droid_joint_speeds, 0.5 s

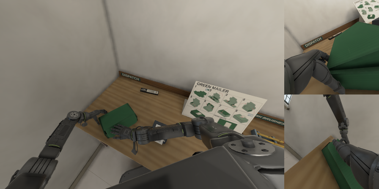R joints 32 33 -85 112 1 -42 45, 353 41 81, 14 18 -97, 60 77 22, 25, tips 47 87 62, 22 120 81, 4 129 86, -19 121 83, -33 103 71. L joints 31 27 -34 54 92 -56 -57, 547 175 52, -13 -36 -92, -69 71 -18, 81, tips 12 10 103, 17 -82 106, 3 -89 105, -11 -90 102, -24 -88 86. Torso joints 864. Base. Head -16 49. Camera 128 -22 732, 63 -18 -75, -28 -96 0

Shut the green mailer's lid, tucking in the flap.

[0.14, -0.02, 0.03, 0.07, 0.19, -0.10, -0.06, 0.69, 0.000, 0.000, 0.000, 0.000, 0.000, 0.000, 0.000, 0.000, 0.000, 0.011, 0.006, -0.008, 0.000, 0.000, 0.000, -0.01, 0.01, 0.00, 0.02, 0.00, 0.00, 0.01, 0.00, 0.000, 0.000, 0.000, 0.000, 0.000, -0.001, 0.000, 0.000, 0.000, 0.000, 0.000, 0.000, 0.000, 0.000, 0.000, 0.000, 0.000, 0.000, 0.000, 0.00, 0.00]
